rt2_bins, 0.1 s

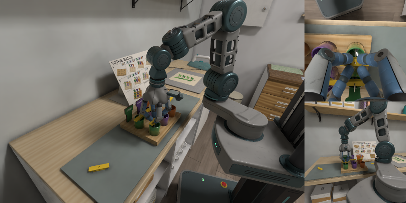R 445 68 125, -1 -1 -100, 89 45 -1, 19, tips 0 -19 155, 18 0 156, 0 19 155, -18 0 156. Camera 357 580 520, 17 -84 -52, -97 -23 5

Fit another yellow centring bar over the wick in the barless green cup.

0 128 128 124 128 128 128 249 128 128 128 128 128 128 128 128 128 128 128 128
